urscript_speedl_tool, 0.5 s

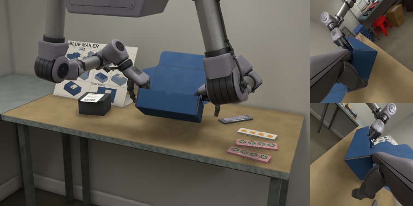R 202 498 1395, 3 99 16, -85 -6 52, 67, tips 15 7 125, 24 88 125, 5 91 123, -11 40 66, -27 38 60. L -56 490 1487, 7 99 10, -89 2 46, 27, tips 15 -27 124, 23 -70 126, 5 -68 124, -11 -40 66, -27 -38 59. Base. Camera 1415, 0 32 95, 100 -1 0

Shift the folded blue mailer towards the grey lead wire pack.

speedl(in_tool([0.003, -0.002, 0.009, 0.00, -0.02, -0.03]), a=5) # right
rq_move(112) # right
set_thumb([0.002, 0.008, 0.000]) # right
set_index([0.001, 0.003, 0.000]) # right
set_middle([0.000, 0.018, 0.007]) # right
set_ring([0.000, 0.000, 0.000]) # right
set_little([0.000, 0.000, 0.000]) # right
speedl(in_tool([-0.001, 0.002, 0.010, 0.00, -0.01, -0.02]), a=5) # left
rq_move(226) # left
set_thumb([0.000, 0.004, 0.000]) # left
set_index([-0.001, 0.000, -0.002]) # left
set_middle([0.000, -0.004, 0.002]) # left
set_ring([0.000, 0.000, 0.000]) # left
set_little([0.000, 0.000, 0.000]) # left
set_base([0.000, 0.000, 0.000])
